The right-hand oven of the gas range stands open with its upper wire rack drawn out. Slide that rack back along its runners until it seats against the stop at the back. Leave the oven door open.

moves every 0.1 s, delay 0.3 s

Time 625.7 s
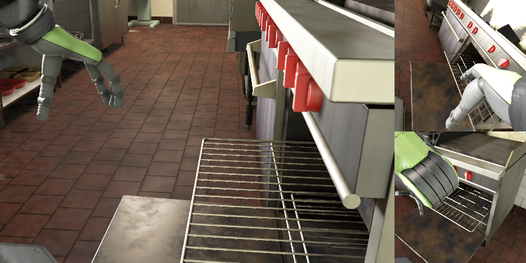C521 R451547416500600500577500564096t515488623i521606624m504606625r487607622e401460345

hold
R500502500
R500506500e500506500
R500511500e501512499
R500517500e501518500
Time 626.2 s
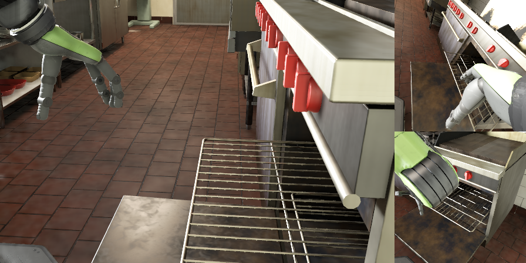C521 R451547416500600500577500564096t515488623i521606624m504606625r487607622e401460345

R500522500e498523501
R500527501e495527503
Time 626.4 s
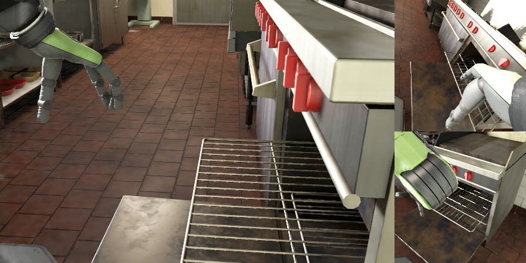C521 R450549416500600500577500564096t515488623i521606624m504606625r487607622e401461345

R500528501e495528504
R500525501e498525501
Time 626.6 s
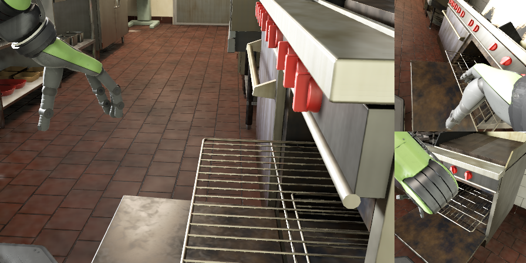C521 R450553416500600500577500564096t515488623i521606624m504606625r487607622e401464345

R501523501e500523500
R501523500e501522500
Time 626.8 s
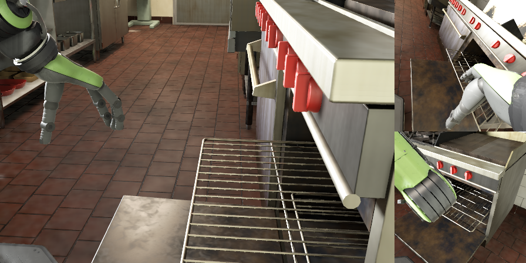C521 R450559416501600500577500564096t515488623i521606624m504606625r487607622e400470346

R500524500e499524501
R500523500e499523500
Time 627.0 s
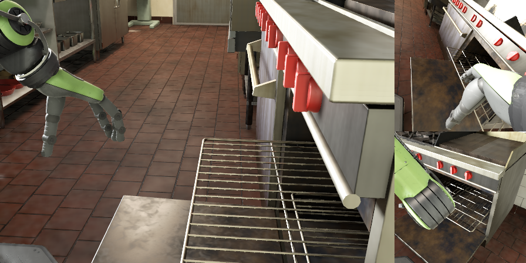C521 R450564416501600500577499564096t515488623i521606624m504606625r487607622e399476346

R500522501e500523500
R500523501e500523500
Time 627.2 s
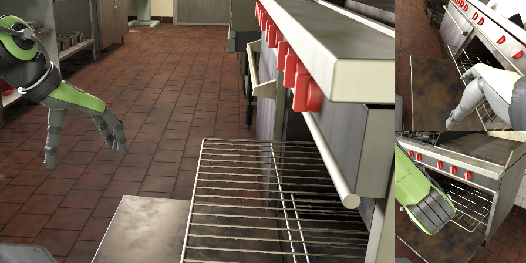C521 R451569416501600500577499564096t515488623i521606624m504606625r487607622e400481346

R500524500e499524501
R500524500e500523500
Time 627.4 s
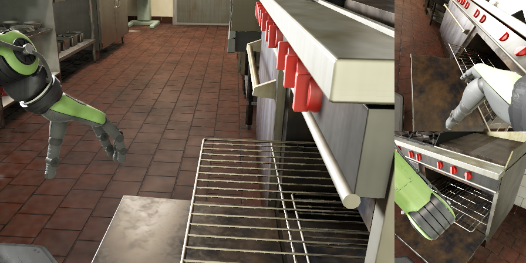C521 R451574416501600500577500564096t515488623i521606624m504606625r487607622e400486346

R500524500e499524501
R500523500e499523500
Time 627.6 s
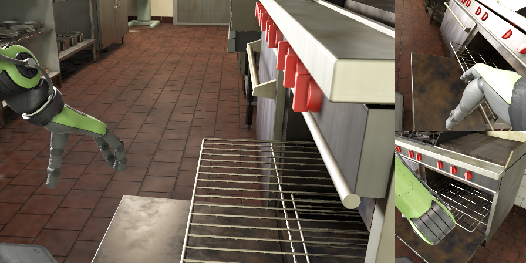C521 R450579416501600500577500564096t515488623i521606624m504606625r487607622e400490346

R500522501e501522500
R500518501e504519498
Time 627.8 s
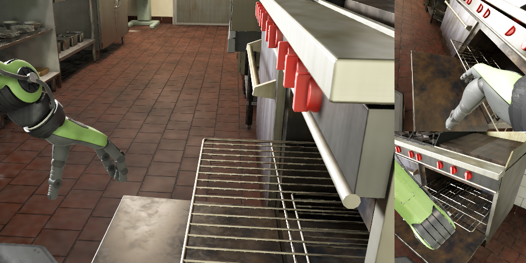C521 R451584416501600500577500564096t515488623i521606624m504606625r487607622e400496346

R500513500e506514497
R501507500e504507498
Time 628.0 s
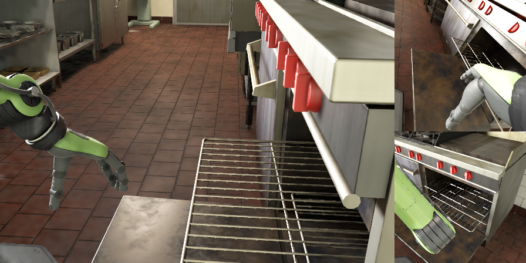C521 R450589416501600500577500564096t515488623i521606624m504606625r487607622e400500346

Re500502500
hold
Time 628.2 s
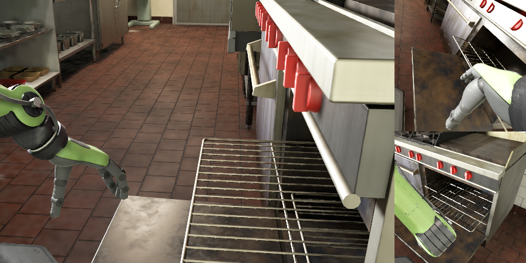C521 R450592416500600500577500564096t515488623i521606624m504606625r487607622e400505346

hold
hold
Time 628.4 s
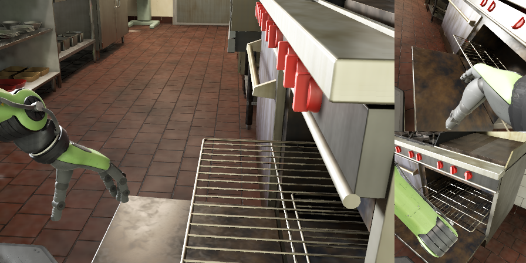C521 R451594416500600500577500564096t515488623i521606624m504606625r487607622e401507345

R501502502500502500500
R503504505501505501500
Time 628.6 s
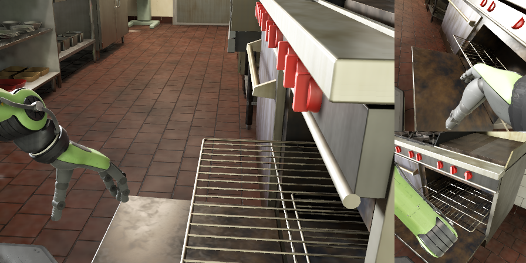C521 R451593416500600500577500564096t515488623i521606624m504606625r487607622e401506345

R505506508502509501500
R507508511502512502500
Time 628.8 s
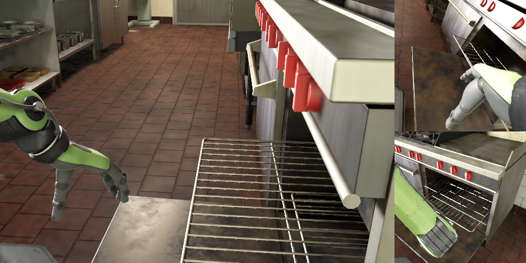C521 R451594416500600500577500564096t515488623i521606624m504606625r487607622e401507345

R510511514503514503500
R512513517503516503500
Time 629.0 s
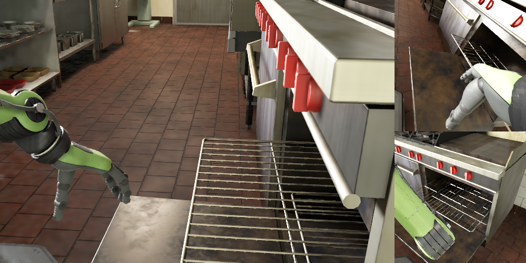C521 R451595417500600501580500560096t515488623i521606624m504606625r487607622e400509347

R514515519504518504500
R516514521504518505500
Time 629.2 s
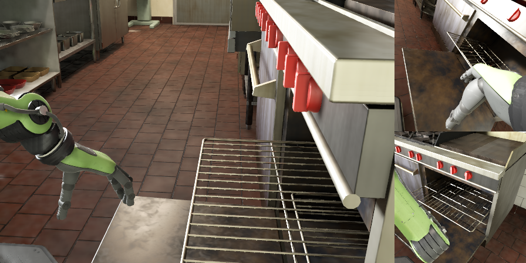C521 R453596420498600503585500552096t515488623i521606624m504606625r487607622e397513350

R518514521504518506500
R521513520504518506500
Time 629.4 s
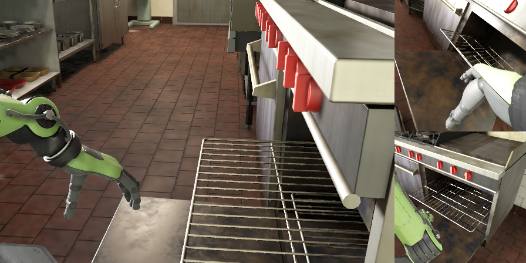C521 R456599424496600506591501542096t515488623i521606624m504606625r487607622e395519355

R523511518504517505500
R524509515504516505500
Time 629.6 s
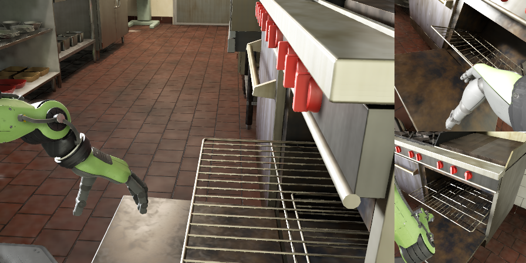C521 R459602428493599509595504530096t515488623i521606624m504606625r487607622e394525362

R523506511503514504500
R523503508502512502500
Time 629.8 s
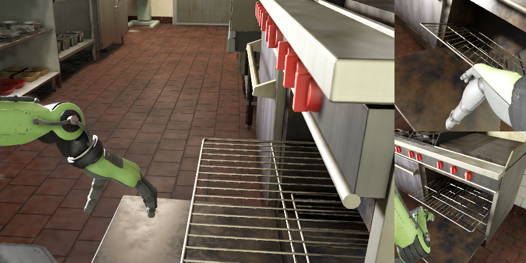C521 R463605432490599514598507517096t515488623i521606624m504606625r487607622e395531368

R524501503500507500500
R525501500499503498500
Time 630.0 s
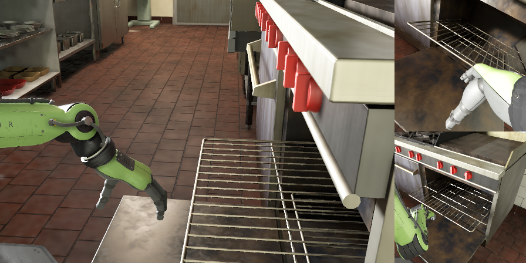C521 R468607436489598518599510506096t515488623i521606624m504606625r487607622e398534374

R525501498498501498500
R525501498497500498500
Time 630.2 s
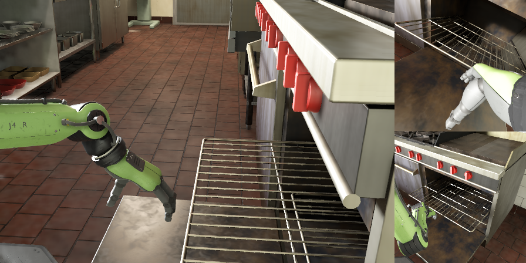C521 R472607437489597520599512498096t515488623i521606624m504606625r487607622e401537377

R529501497497500497500
R537502498498501496500m500506499
